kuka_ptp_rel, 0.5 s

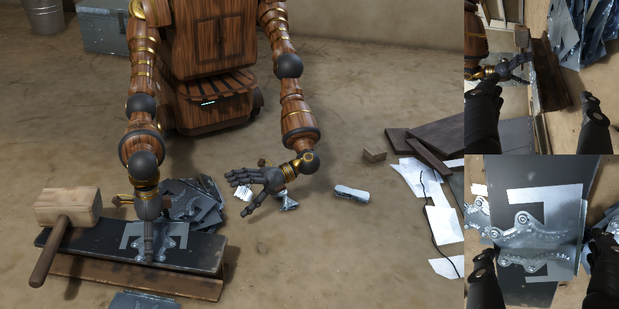R joints 50 19 48 12 -100 -168, 683 -436 138, 0 0 -100, -91 42 0, 126, tips 0 -86 139, 23 84 141, 0 83 141, -23 84 141. L joints 60 -15 2 74 -72 -114, 652 -167 150, -5 -96 -26, 2 26 -97, 126, tips 0 75 145, 23 -74 146, 0 -74 146, -23 -74 146. Torso joints 23. Camera 1569 -591 1004, -75 33 -57, 42 91 -2

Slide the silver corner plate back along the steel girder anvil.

R: PTP_REL {A1 0.60, A2 0.43, A3 2.87, A4 0.27, A5 -3.45, A6 0.32}
